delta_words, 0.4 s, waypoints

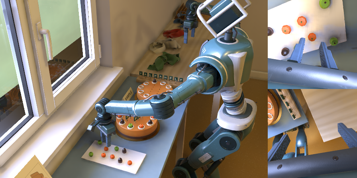R 339 766 1898, 0 100 0, 50 0 87, 110. L -143 1012 1201, 0 100 1, -58 -1 82, 34. Base. Camera 1070, -1 51 86, 100 1 0

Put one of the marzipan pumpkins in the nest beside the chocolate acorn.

R right 0 L left 2 down 31 near 3 tipaway 0
